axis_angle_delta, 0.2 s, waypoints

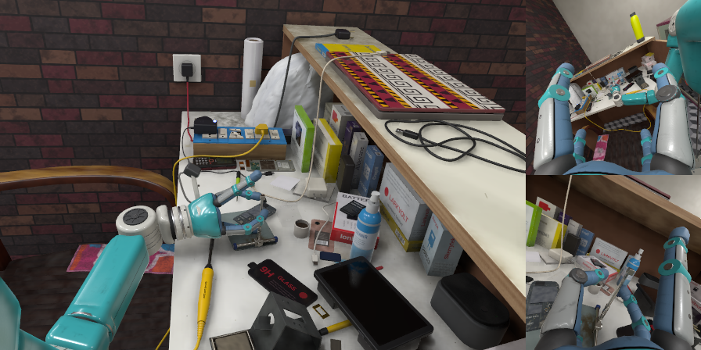R 492 -555 90, 15 -98 12, -93 -18 -32, 23, tips 0 -18 123, 90 0 114, 0 18 123, -83 0 118. L 337 63 346, 8 -99 -7, -95 -10 31, 126, tips 0 73 123, 73 0 123, 0 -73 123, -73 0 123. Camera -131 -443 528, 85 -16 -51, -14 -99 7

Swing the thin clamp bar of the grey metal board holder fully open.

right position: -0.2 -0.1 -1.7; rotation: 0.54 0.84 -0.11 2.8; gripper: 2.3; thumb: 0.0 0.0 0.0; index: 0.4 0.0 -0.4; middle: 0.0 0.0 0.0; ring: -3.6 0.0 -4.6
left position: 0.2 -0.2 0.0; rotation: 0.84 0.54 0.00 0.1
